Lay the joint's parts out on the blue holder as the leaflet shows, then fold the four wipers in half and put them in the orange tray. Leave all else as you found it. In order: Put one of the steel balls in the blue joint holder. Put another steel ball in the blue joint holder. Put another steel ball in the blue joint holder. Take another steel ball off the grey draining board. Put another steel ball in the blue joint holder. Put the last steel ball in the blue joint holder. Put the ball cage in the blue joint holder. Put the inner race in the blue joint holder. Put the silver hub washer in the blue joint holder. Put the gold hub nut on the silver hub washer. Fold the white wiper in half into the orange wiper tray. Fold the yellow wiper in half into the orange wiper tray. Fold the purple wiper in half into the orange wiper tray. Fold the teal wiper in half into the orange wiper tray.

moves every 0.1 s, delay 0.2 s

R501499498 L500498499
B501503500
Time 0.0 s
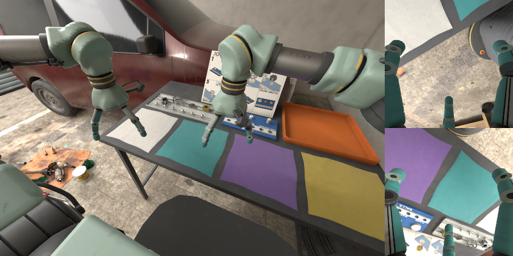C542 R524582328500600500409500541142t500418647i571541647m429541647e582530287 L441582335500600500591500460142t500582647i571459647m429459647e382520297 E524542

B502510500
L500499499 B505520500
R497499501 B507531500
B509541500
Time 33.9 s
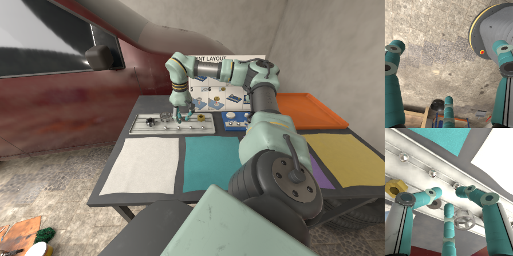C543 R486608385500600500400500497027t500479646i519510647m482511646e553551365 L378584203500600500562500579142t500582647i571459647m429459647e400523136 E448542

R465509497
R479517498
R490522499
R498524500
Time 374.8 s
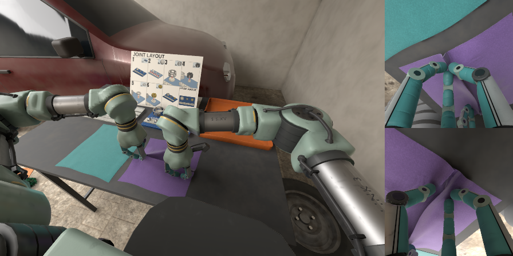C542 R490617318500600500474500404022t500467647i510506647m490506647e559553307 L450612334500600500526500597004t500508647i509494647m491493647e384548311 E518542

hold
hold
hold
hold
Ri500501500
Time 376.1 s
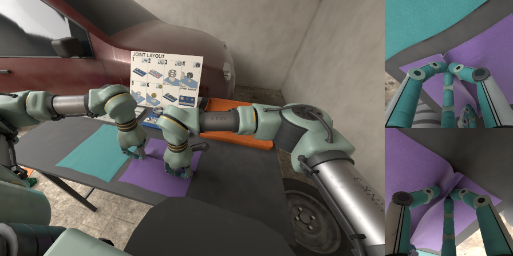C542 R490617319500600500474500404016t500475647i510505647m490505647e559553307 L450612334500600500526500597004t500508647i509494647m491493647e384548311 E518542

hold
hold
hold
hold
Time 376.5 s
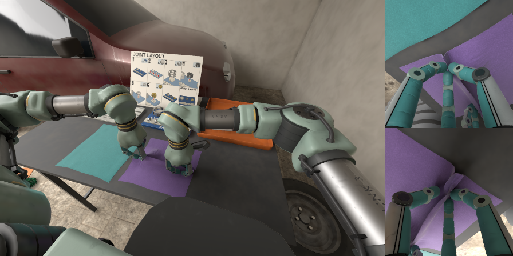C542 R490617321500600500474500404016t500475647i510506647m490506647e559552307 L450612334500600500526500597004t500508647i509494647m491493647e384548311 E518542

Rt500512501i498499500m501499500
hold
Rt500513499
Rt500513497m501500500
hold
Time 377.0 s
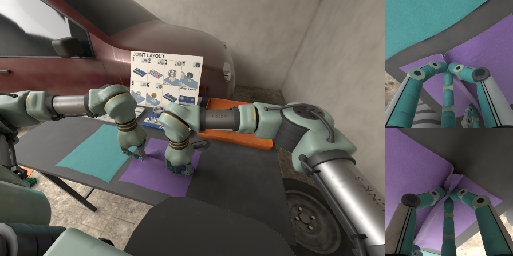C542 R490617321500600500474500404009t500483648i509505647m491505647e559552307 L450612334500600500526500597004t500508647i509494647m491493647e384548311 E518542

hold
hold
Rt500504498
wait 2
R500497499 L500497499
R500495499 L500495499
R501493499 L501493499
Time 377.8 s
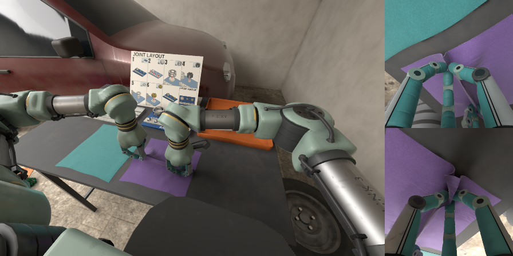C542 R490617321500600500474500404004t500492647i509506647m492507647e559552307 L450612334500600500526500597004t500508647i509494647m491493647e384548311 E518542

R501491500 L501492499
R501489500 L501490499
R501487500 L501488499
R501485500 L500486498
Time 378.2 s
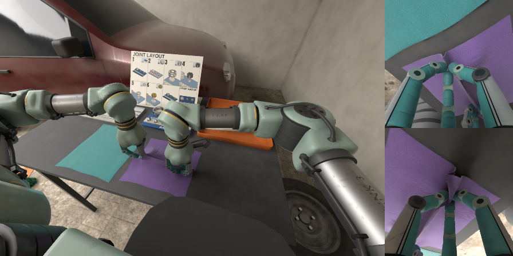C542 R490615321500600500474500404004t500492647i509506647m492507647e559551307 L450610334500600500526500597004t500508647i509494647m491493647e384548311 E518542

R501483500 L500485498
R501482501 L500484498
R501482501 L501483499e501491500
R501483500 L501484499e501491500
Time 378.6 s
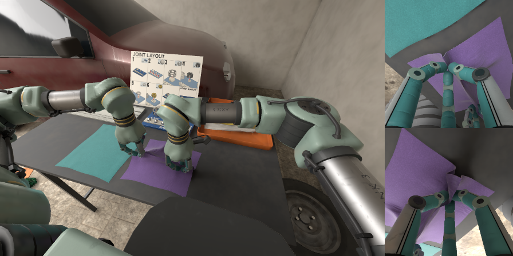C542 R490611321500600500474500404004t500492647i509506647m492507647e559548307 L450607334500600500526500597004t500508647i509494647m491493647e384546311 E518542

R501485500 L501485499
R501487500 L501488499
R501489500 L501489499
R501491500500499500500 L501492499
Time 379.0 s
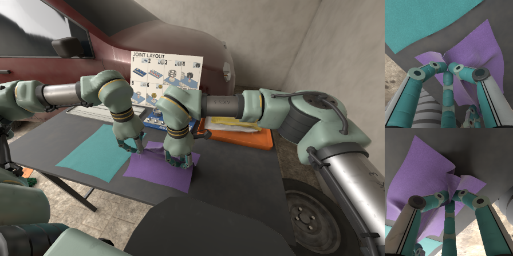C542 R491606322500600500474500404004t500492647i509506647m492507647e559545306 L450602334500600500526500597004t500508647i509494647m491493647e384544311 E518542

R501493499 L500493499
hold
hold
R500498499
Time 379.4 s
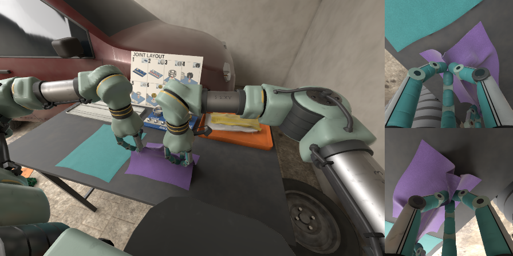C542 R491603322500600500474500403004t500492647i509506647m492507647e559543306 L450599334500600500526500597004t500508647i509494647m491493647e384543311 E518542

hold
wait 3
R501495499 L501495499
R502490499501500500500 L502490499
R502484500 L502483500501500499500
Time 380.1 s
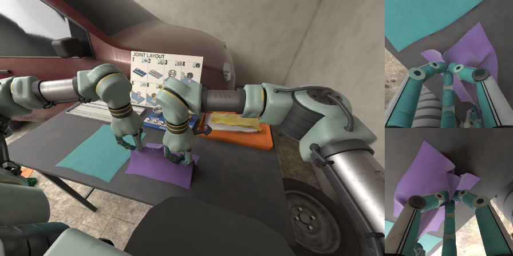C542 R491603322500600500474500403004t500492647i509506647m492507647e559542306 L450599334500600500526500597004t500508647i509494647m491493647e384543311 E518542

R503479501502500499500 L503478500
R503473501 L503473500502500499500
R504468502502501499500 L504468501
R506463503502501499500e501478495 L506464502502500500500
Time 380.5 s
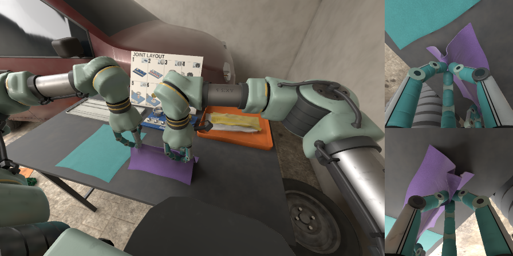C542 R490600325500600501475501403004t500492647i509506647m492507647e559542308 L449597337501600501525499597004t500508647i509494647m491493647e383544312 E518542

R509461505503501499500 L509461504503500499500
R514463506504500499500 L514462505504500499500
R519467507504500499500 L519466506504500499500
R527472508505500499500 L527473508505500499500
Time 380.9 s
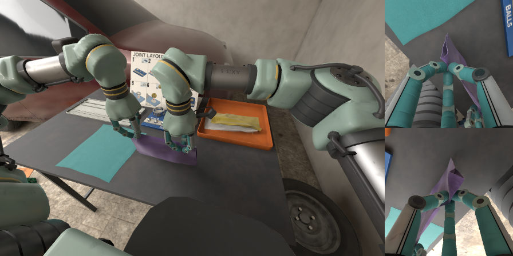C542 R493586325502600504474504404004t500492647i509506647m492507647e560532304 L452583336501600504526496597004t500508647i509494647m491493647e386536311 E518542

R533478509505500499500 L534479510506500499500
R539483511506500498500 L539484511506500498500
R542487512506500498500 L542487511506500498500
R544489512507500498500 L543489512506500498500
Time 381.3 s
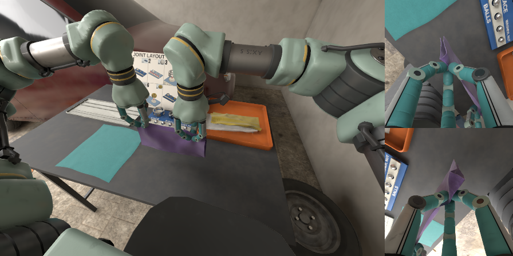C542 R502578328503600509474510404004t500492647i509506647m492507647e566524301 L461574339503600509526490596004t500508646i509494647m491493647e392530315 E518542

R544490512507500498500 L544489512507500498500e536487519
R545490512507500498500 L545490513507500498500
R545490512506500498500 L545490513507500498500
R544490513506500498500 L544490513507500498500
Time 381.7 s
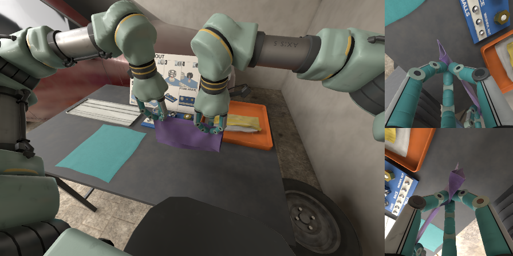C542 R515577335505598517474518405004t500492647i509506647m492507647e576524300 L474573346505599516525483595004t500508646i509494647m491493647e402529324 E518542

R543491515506500498500 L544491514507500498500
R542492517507500498500 L542492517507500498500
R541493520508500498500 L541493520508500498500
R539495523509500498500 L538495523509500498500
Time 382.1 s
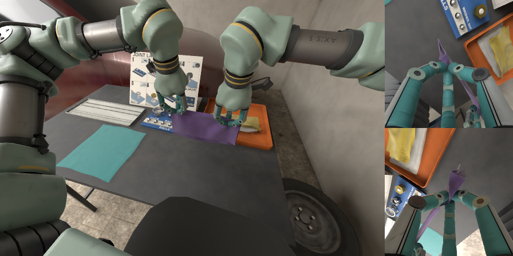C542 R528574340506597523475524406004t500492647i509506647m492507647e587522295 L487571351506597523525476594004t500508646i509494647m491493647e414525329 E518542

R537496526510500497500 L536496526510500497500
R535498529510500497500 L535497529510500497500
R534498530510500497500 L534498531510500497500
R533499531510500497500 L533499532510500497500
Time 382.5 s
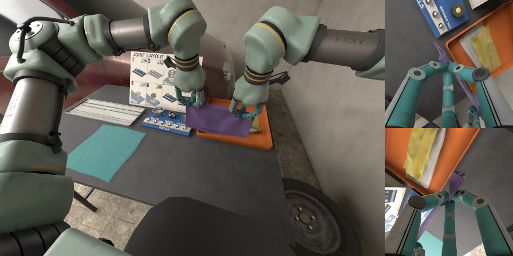C542 R542573349509594533476535409004t500492647i509506647m492507647e595522291 L501569360509594533524466591004t500508646i509494647m491493647e426523333 E518542

R533499532511500497500 L533499532511500497500
R533499532511500497500 L532499532511500497500
R533499533511500497500 L532499532511500497500
R531500533511500497500 L531499533511500497500
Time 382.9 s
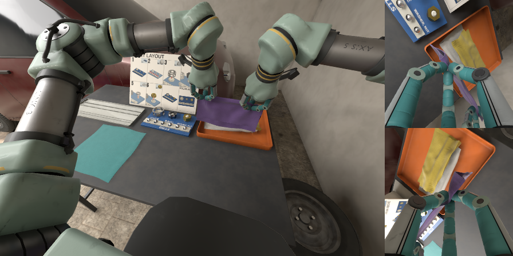C542 R553572360512589544477545414004t500492647i509506647m492507647e599524289 L512569372512589544523455586004t500508646i509494647m491493647e435524335 E518542

R529500534511500497500 L529500534511500497500
R526500536511500497500 L525501536511500497500
R523501538511500497500 L522502538511500497500
R519503540511500497500 L518503540512500497500
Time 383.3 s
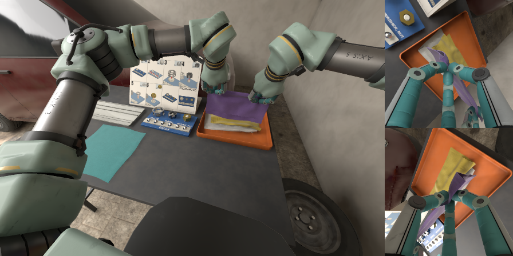C542 R564573372515583554479556420004t500492647i509506647m492507647e603528289 L523569384514583554521444580004t500508646i509494647m491493647e444526337 E518542

R516504541511500497500 L516504541512500497500
R514504542512500497500 L514504542512500496500
R513504542512500497500 L512505543511500496500
R511504542512500497500 L512505542511500497500
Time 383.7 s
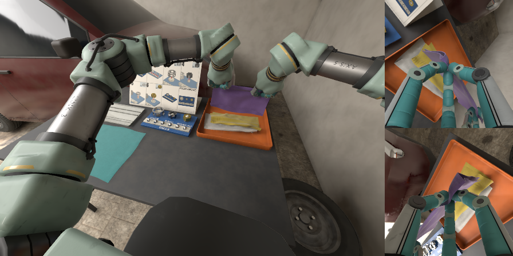C542 R570574387517575564481566427004t500492647i509506647m492507647e602533291 L529570398517575564519434573004t500508646i509494647m491493647e451531339 E518542

R511505542511500497500 L511505542511500497500
R510505539511500497500 L510504539511500497500
R510504535510500497500 L509504535510500497500
R508503529509500497500 L507503529509500498500
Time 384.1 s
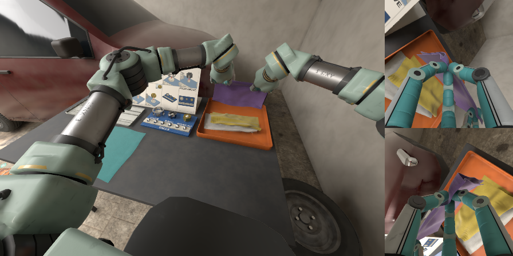C542 R574576401519566573483575436004t500492647i509506647m492507647e598540296 L533572412519566572517425564004t500508646i509494647m491493647e457537340 E518542

R507501524507500498500 L506502524508500498500
R505501518506500499500 L505501518
R504500513504500499500 L504501513504500499500
R502500507 L502500507
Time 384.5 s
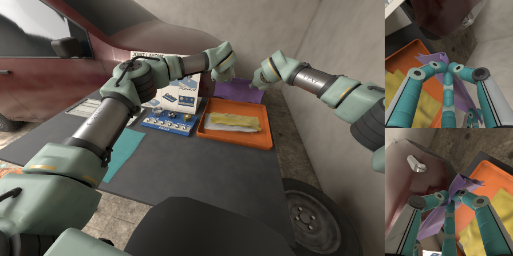C542 R577577412521558579485581444004t500492647i509506647m492507647e592545299 L536573423521558579515419556004t500508646i509494647m491493647e462543340 E518542

hold
R500499499501500500500
L499498498501500500500
hold
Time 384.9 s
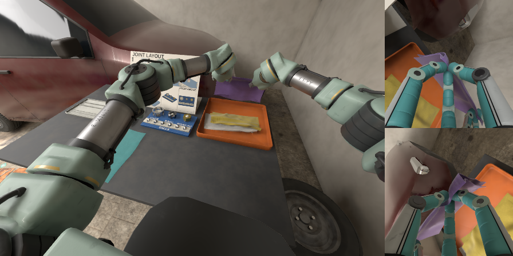C542 R578577415522556580486583446004t500492647i509506647m492507647e590547301 L537574426521556580514417555004t500508646i509494647m491493647e465545340 E518542

hold
hold
hold
hold
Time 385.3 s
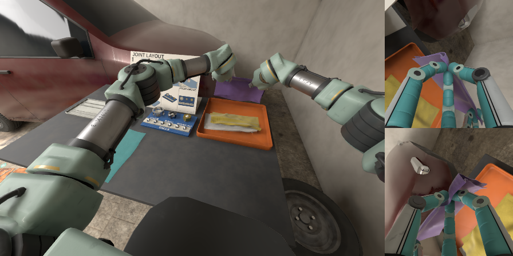C542 R578577415521556580486583446004t500492647i509506647m492507647e590548301 L537574426521556580514417554004t500508646i509494647m491493647e464545340 E518542

R499498498
L499498498
R499497498
hold
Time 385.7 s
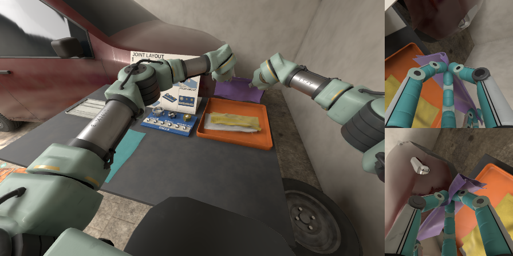C542 R578577415521556580486583446004t500492647i509506647m492507647e590548301 L537574426521556580514417554004t500508646i509494647m491493647e464545340 E518542

hold
hold
hold
hold
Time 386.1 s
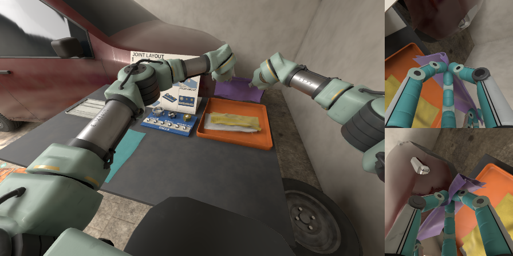C542 R578577415521556580486583446004t500492647i509506647m492507647e590548301 L537574426521556580514417554004t500508646i509494647m491493647e464545340 E518542

R500500499 L500500499
R500502501 L500502500e506502499
R501505504501500500500 L501505502501500499500e506503499
R502507506502500500500 L501507504502500499500e506505499
R503509507502500499500 L502509505e508508499
R503510508502500499500 L502511506502500499500e510512500
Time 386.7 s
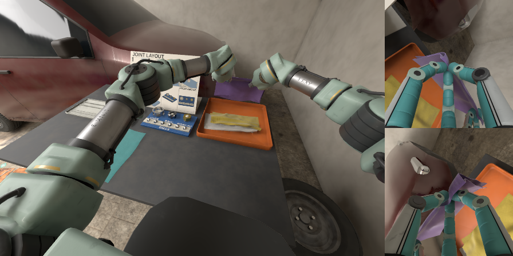C542 R578578416521555580486583446004t500492647i509506647m492507647e589548301 L537575426521556580514417554004t500508646i509494647m491493647e465545340 E518542

R503510508502500499500 L502512506503501499500e509514501
R503510508503500499500 L502513505
R502512507 L501513504502500500500
R502512505 L501513502502500500500e510509500
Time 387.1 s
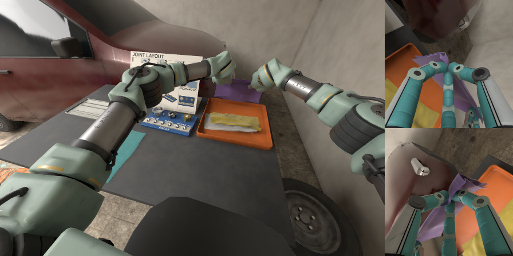C542 R579581419522554582486584448004t500492647i509506647m492507647e587551303 L538578429522553582513415552004t500508646i509494647m491493647e466547340 E518542

R501513502501500500500 L500513500e506506499
R500514499 L500513499e505506499
R499514497 L499513496500500500500
R499514495 L499513495499500500500
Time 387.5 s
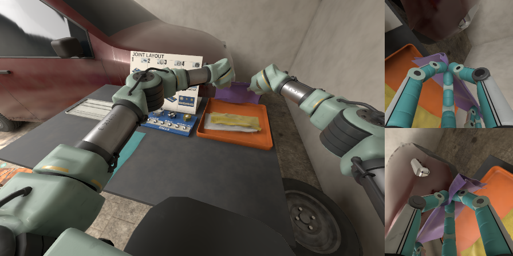C542 R580586421522552583487585450004t500492647i509506647m492507647e584555304 L538583430522552583513414550004t500508646i509494647m491493647e467550340 E518542

R499514493499500500500 L498513493498500500500
R498514491498500501500 L497512492497500501500
R498512490497500501500 L497511491497500501500
R498510491497500501500 L497509491497500501500
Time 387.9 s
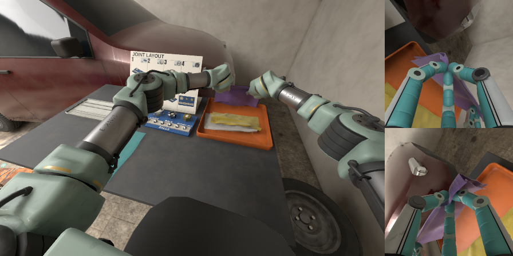C542 R580591421522552583487585450004t500492647i509506647m492507647e585558303 L538588430522552582513415550004t500508646i509494647m491493647e467551341 E518542

R498508492497500501500 L498507493
R498506494 L498505494498500500500
R499503495 L499503496
hold
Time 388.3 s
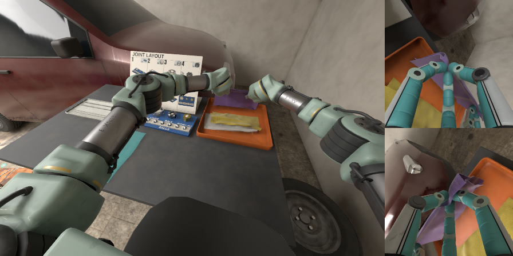C542 R579595419521555581486584447004t500492647i509506647m492507647e587559303 L537592427522555581514417553004t500508646i509494647m491493647e465552341 E518542

R499499497
hold
hold
hold
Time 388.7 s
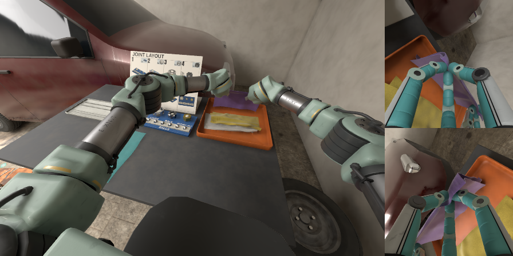C542 R579596418521556580485583446004t500492647i509506647m492507647e587560302 L537593427522556580514417554004t500508646i509494647m491493647e465552341 E518542

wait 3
R499499497499500500500 L499500497
R499501495 L498501495499500501500
R498503493498500500500 L497504493
R498504491498500500500 L497505491498499501500
R498505490497500501500 L497506490498499501500
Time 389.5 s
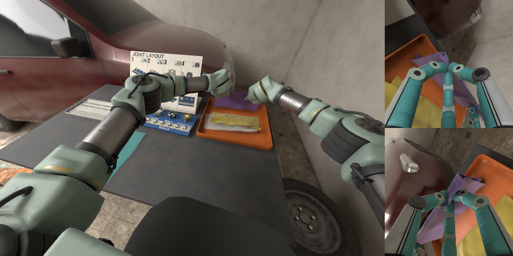C542 R579597417521557580485582445004t500492647i509506647m492507647e587560303 L537594426522557580515418555004t500508646i509494647m491493647e465552341 E518542

R498506489497500501500 L497506489497499501500
R498506489497500501500 L497506489497500501500
R497506489497500501500 L497506489496500501500
R497505489496500501500 L497506489496500502500
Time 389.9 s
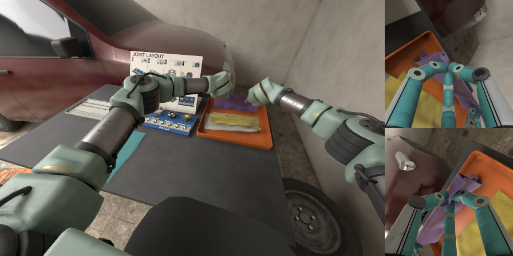C542 R578599415521559578485581443004t500492647i509506647m492507647e589560302 L536596423520559578515419557004t500508646i509494647m491493647e464552341 E518542

R497505489496500501500 L497505490496500502500
R498504491496500501500 L497504491496500501500
R498503492497500501500 L498503492
L498501494
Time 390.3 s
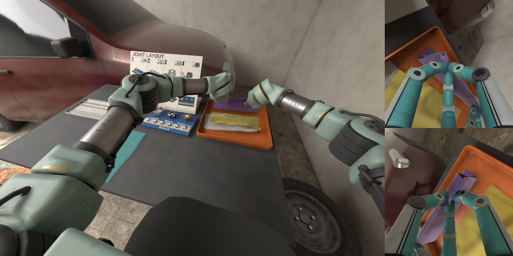C542 R577602411520563575484578439004t500492647i509506647m492507647e591560301 L535599420519563576516422560004t500508646i509494647m491493647e463552341 E518542

L499500496
hold
hold
hold
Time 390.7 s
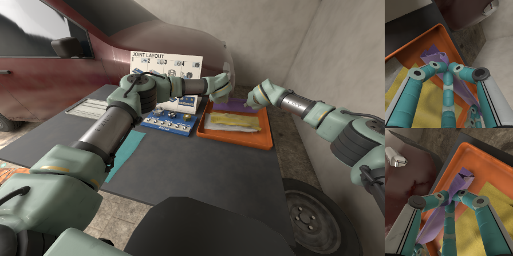C542 R577603410519564574483577438004t500492647i509506647m492507647e592560301 L535600419519564574516423562004t500508646i509494647m491493647e461552342 E518542

R500499497499500500500 L499499497499500501500
R499499494498500500500 L499499495498500501500
R498500492497500500500 L498499492497500501500
R498500490497500501500 L497500490496500501500
R497500489496500501500 L497500488496500501500
R497500488496500501500 L496501488496500501500
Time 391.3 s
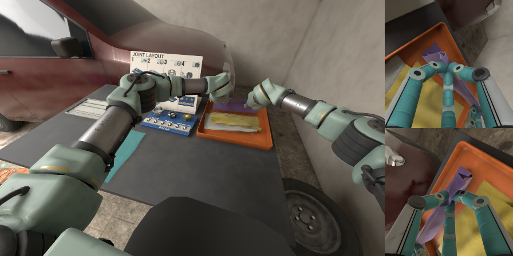C542 R577603409519566572483575436004t500492647i509506647m492507647e592559300 L535600417519566573517425564004t500508646i509494647m491493647e461551342 E518542

R497501488496500501500 L496501488496500501500
R498501488496500501500 L496502489495500501500
R498501490496500501500 L497501490
R498500492 L498500492497500501500
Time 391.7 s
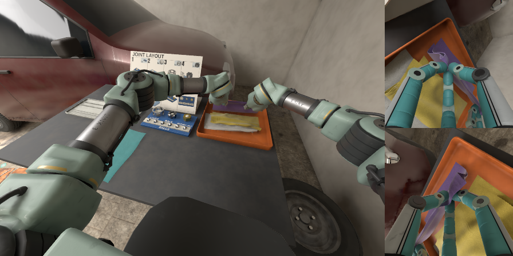C542 R576604405518570569482572433004t500492647i509506647m492507647e593558300 L534601413518570569518428567004t500508646i509494647m491493647e460550342 E518542

R498500494 L499500494
R499499496499500500500
hold
hold
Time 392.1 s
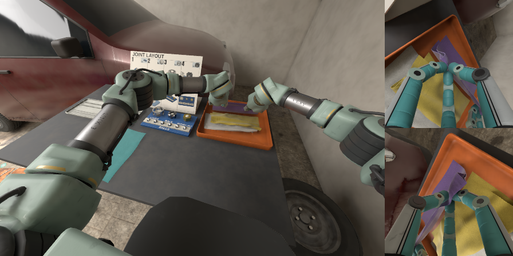C542 R575604403518572567482570431004t500492647i509506647m492507647e594557299 L533602411517572567519431570004t500508646i509494647m491493647e459550342 E518542

hold
R499499497 L499499497499500500500
R499500495499500501500 L498500495
R498501493497500501500 L497501492497500500500
R498501492496500501500 L497501491497500500500
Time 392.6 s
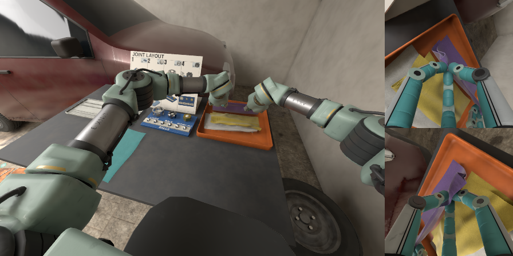C542 R575604403518572567482569430004t500492647i509506647m492507647e594557299 L533602411517573567519431570004t500508646i509494647m491493647e459550342 E518542

R497501491496500501500 L497502490496500501500
R497502490496500501500 L497503489496500501500
R497502490496500502500 L497504489495500501500
R497503490495500502500 L497504489495501501500
